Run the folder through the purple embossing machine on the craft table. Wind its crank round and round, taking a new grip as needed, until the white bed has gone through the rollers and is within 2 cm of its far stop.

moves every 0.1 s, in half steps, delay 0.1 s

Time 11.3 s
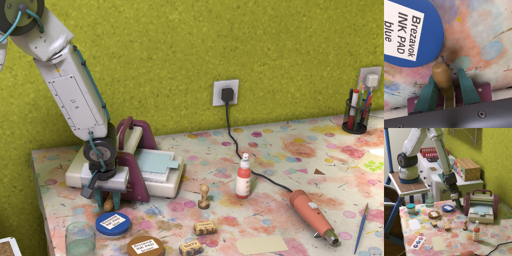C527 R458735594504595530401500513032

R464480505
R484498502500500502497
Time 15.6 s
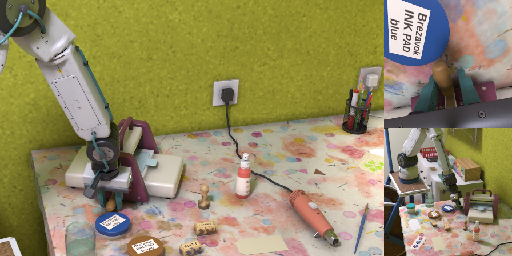C527 R459735594504595530401500513032

R444482507
R464482505
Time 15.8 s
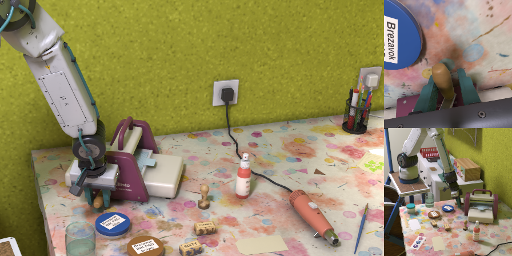C527 R451733595505595530401500514032

R486500502
R500516500500498500497
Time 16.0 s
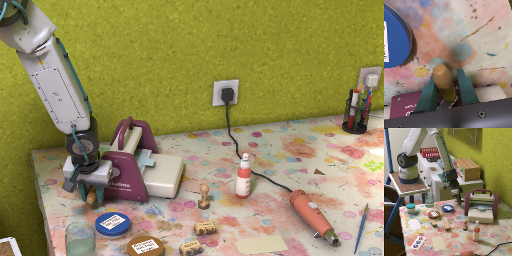C527 R449732595504595530401500514029

R504516499
R502506500500500500497
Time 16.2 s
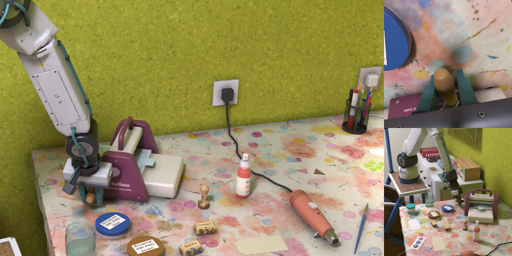C527 R449734595504595530401500513027

hold
R500502500500500500497
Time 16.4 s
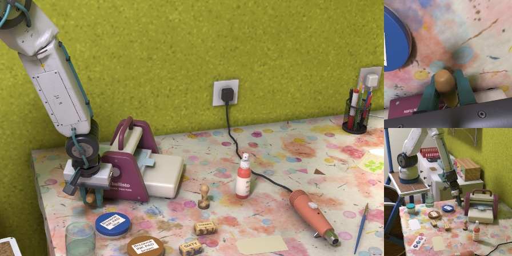C527 R450734595504595530401500514025

hold
R496500501500500500497
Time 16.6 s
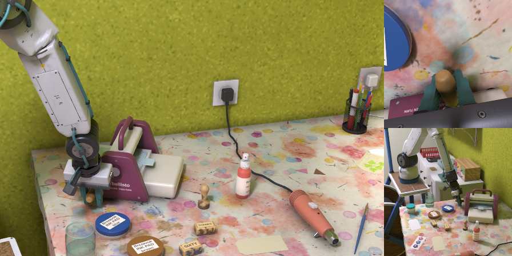C527 R450734595504595530401500513023

R486484502
R474462503
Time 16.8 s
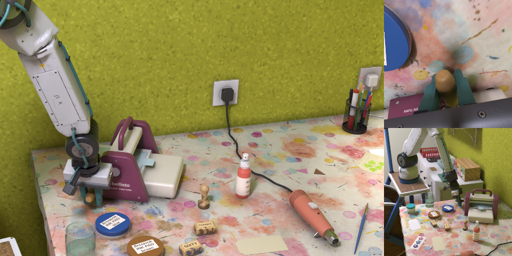C527 R448733595504595530401500513023

R474432503
R482412502
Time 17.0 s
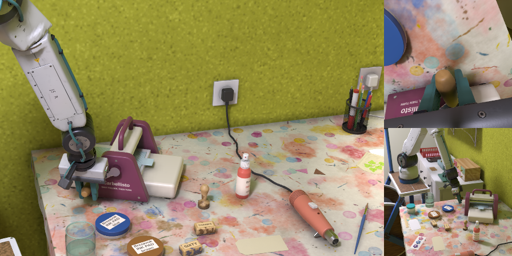C527 R446728595504595530401500513023

R504404499
R522404497
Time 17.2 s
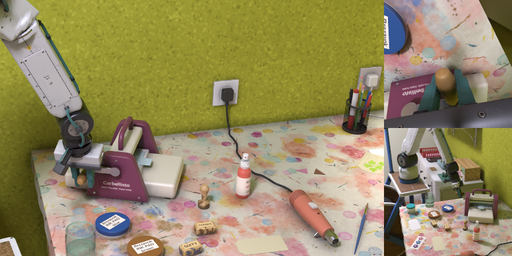C527 R445715595504595530401500513023

R542414495
R556424493
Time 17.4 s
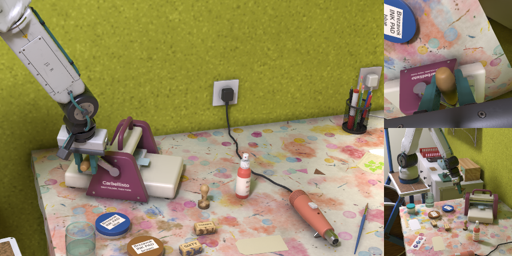C527 R448708595504595530401500513023

R571438491
R581454490
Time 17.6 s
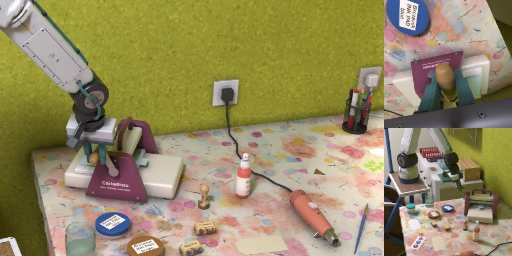C527 R454701594504595530401500513022

R581488490500500500497
R577520490
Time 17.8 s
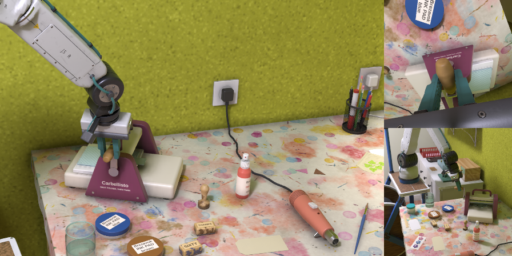C527 R463697593504595530401500513022

R569552491500502498497
R557574491
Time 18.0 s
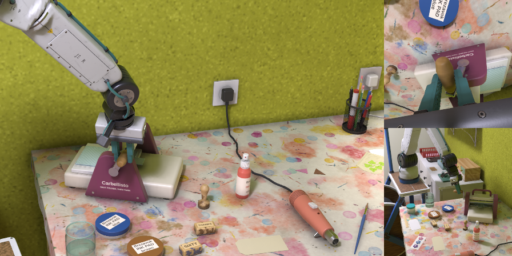C527 R473703592504595530401500514022

R537590493
R520598495
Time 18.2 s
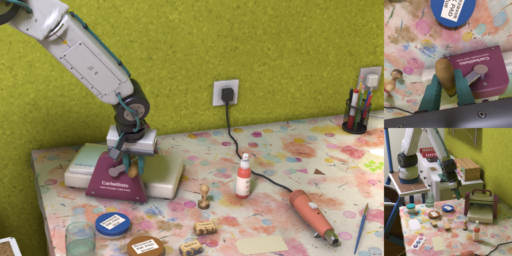C527 R478709591504595530401500514022

R496600499
R480596501498500500510
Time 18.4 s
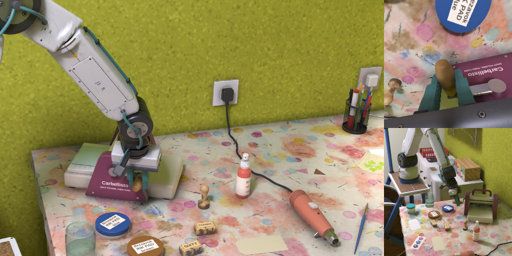C527 R479720591504595530401500514022

R476574501498500500509
R482556500500500498500
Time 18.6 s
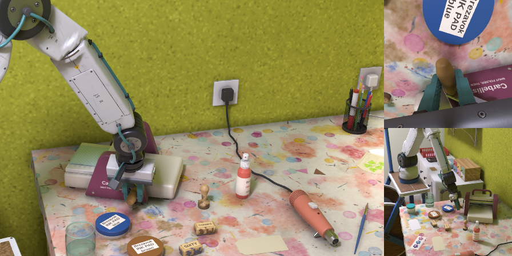C527 R475730592503595530401499514022

R490536497
hold
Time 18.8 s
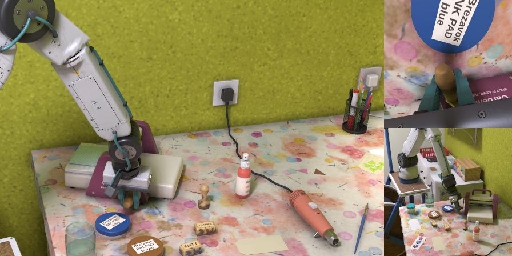C527 R473734592504595530401499514032

hold
R498500502
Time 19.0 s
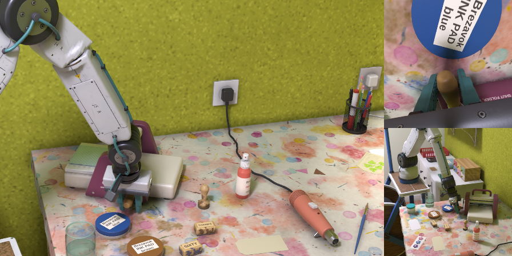C527 R474735591504595530401500514031

hold
hold
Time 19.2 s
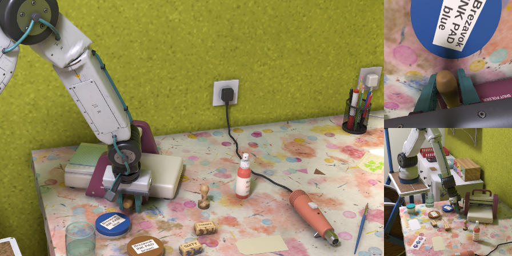C527 R474735592504595530401500514031

hold
R500498500
R500494500
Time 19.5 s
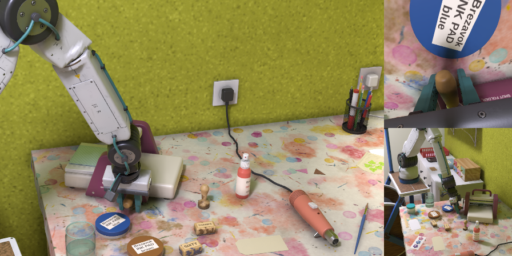C527 R474735592504595530401500514031

R500470498500502500500
R496452497
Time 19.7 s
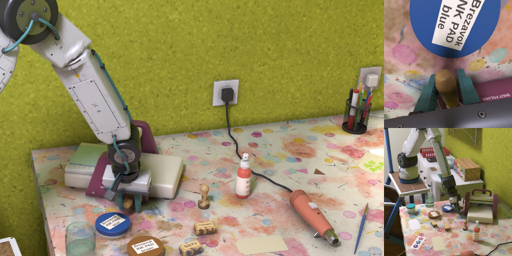C527 R474735592504595530401500514031

R474484499
R448528507
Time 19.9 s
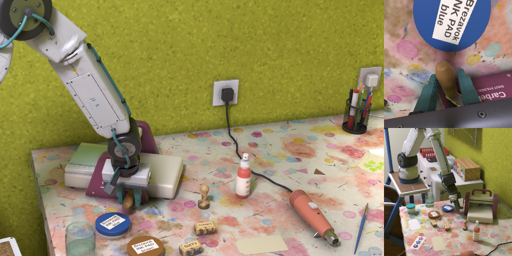C527 R473729591504595530401500515031

R433538509
R427524509
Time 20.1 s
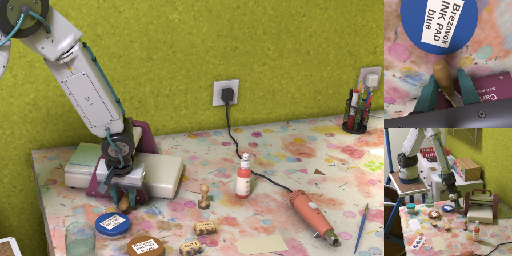C527 R466733592504595530401500515032

R425506510
R431490511500500500497
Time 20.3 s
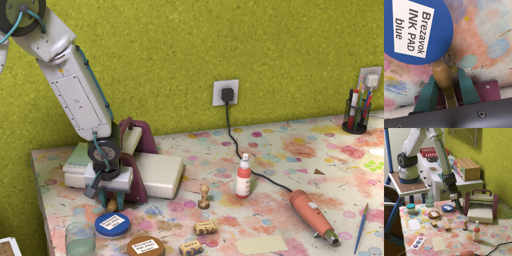C527 R460735593505595530401500515031

R446482507
R466482504
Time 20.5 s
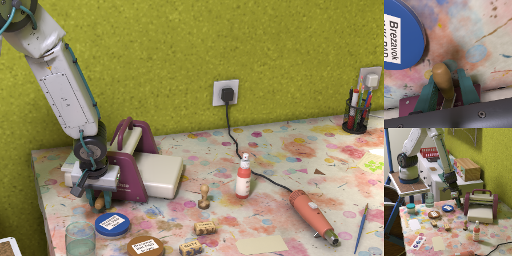C527 R451733595505595530401501515031

R486498502500500502497
R502516500
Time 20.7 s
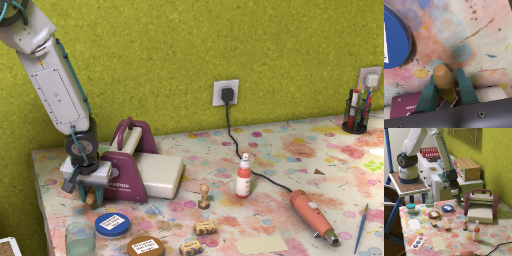C527 R448732595505595530401501515027

R504518499500500500497
hold
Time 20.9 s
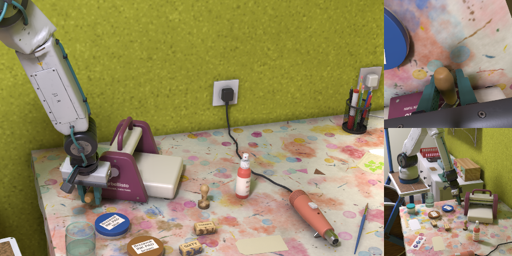C527 R449733595504595530401500515026

R500500500500500500497
hold
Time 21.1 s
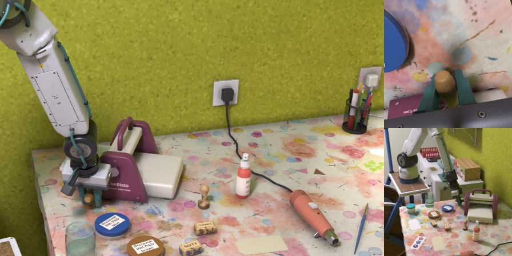C527 R449734595505595530401500515024

hold
R498496500
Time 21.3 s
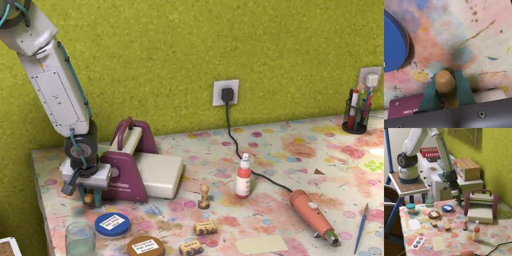C527 R449734595505595530401500515023

R488482502500500500497
R476462503
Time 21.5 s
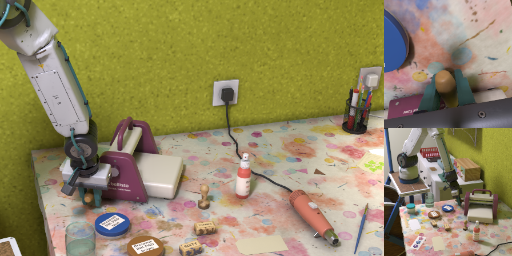C527 R449734595504595530401500515023

R474436503
R482418502
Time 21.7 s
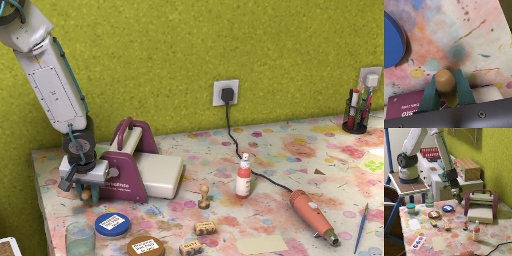C527 R446730595504595530401500515023

R500408500
R518408498
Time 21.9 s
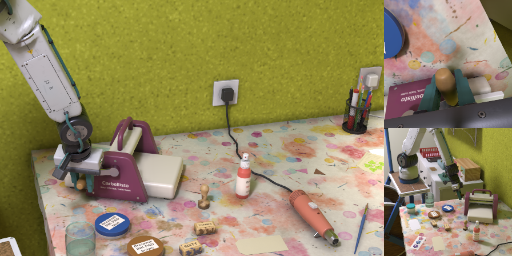C527 R444722595504595530401500515023

R536414495
R550424494
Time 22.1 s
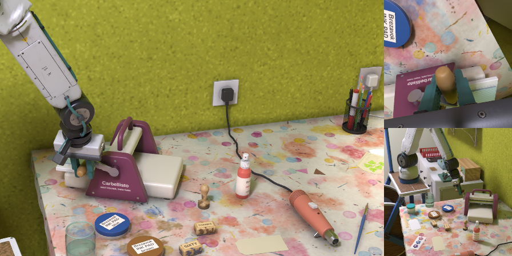C527 R447709595504595530401500515023

R563438492
R571452489
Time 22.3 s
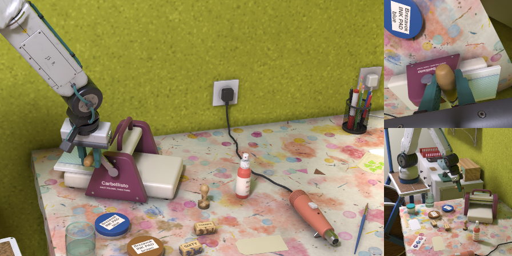C527 R451703594504595530401500515023

R575476488500500500497
R577500488
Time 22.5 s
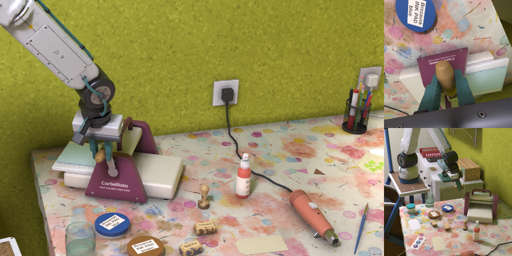C527 R458699593504595530401500514022

R571532489
R561558490
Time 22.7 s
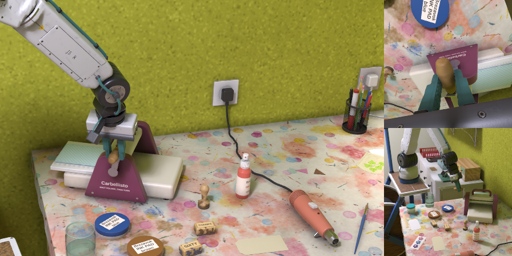C527 R467698592503595530401499514022

R547576492
R531588494500500498497
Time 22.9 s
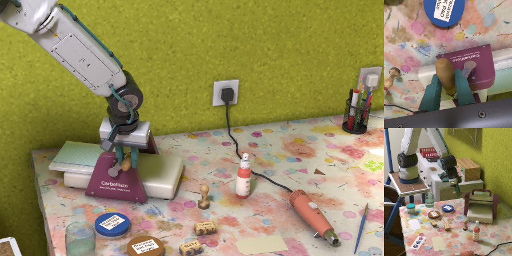C527 R475706591504595530401500514022

R510594497
R494594499
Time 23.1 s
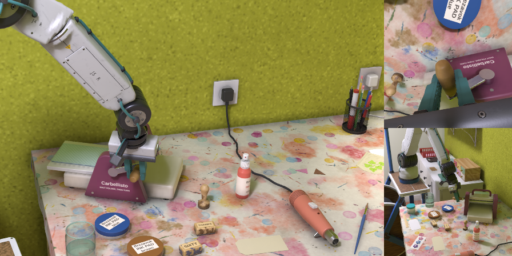C527 R478713591504595530401500514022

R482578500
R482556500500502500510
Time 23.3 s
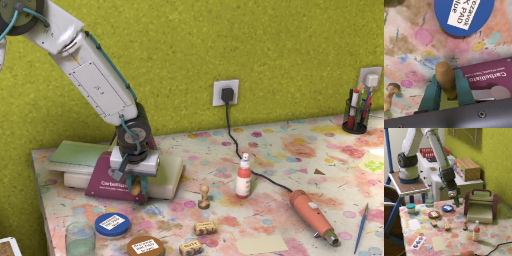C527 R478723591504595530401500514022

R492530499500502500509
R500516498
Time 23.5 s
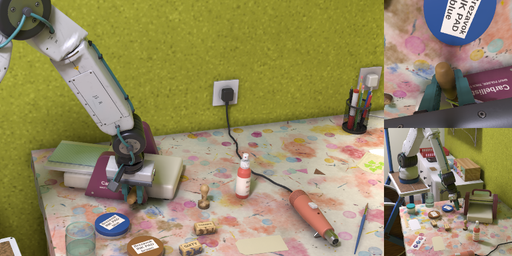C527 R475729591504595530401499515022

hold
R498504500500498498500
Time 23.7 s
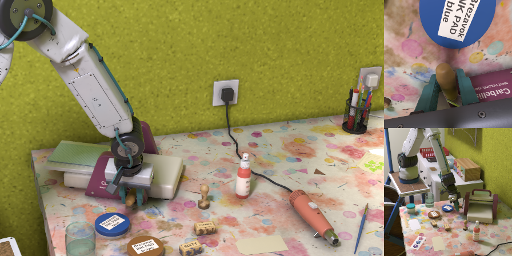C527 R476731591504595530401499516031

hold
R498498500
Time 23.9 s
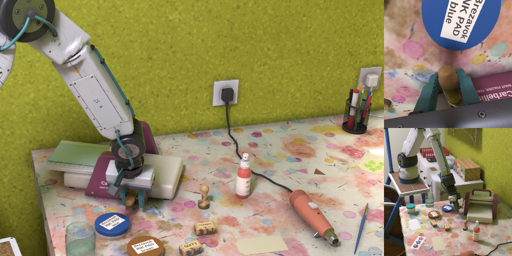C527 R476731591504595530401500515031

hold
hold
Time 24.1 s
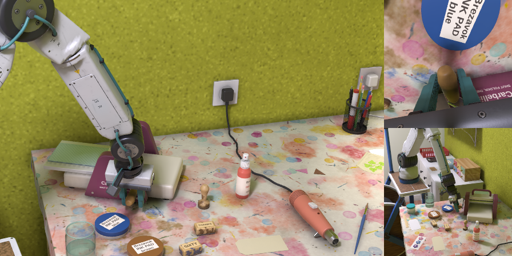C527 R476731591505595530401500515031

R499488496500500500540
R499474492500500500540
R498458486500500500540
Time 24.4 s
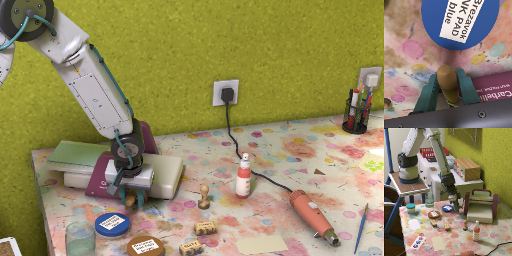C527 R475730590505595530401500515031

R497444480500500500540
R497430474500500500540
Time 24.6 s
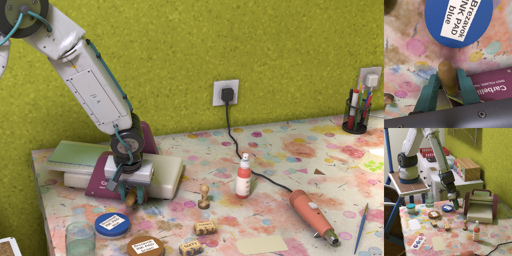C527 R475725589505595530401500515036

R494422470500500500540
R494418469500500500538
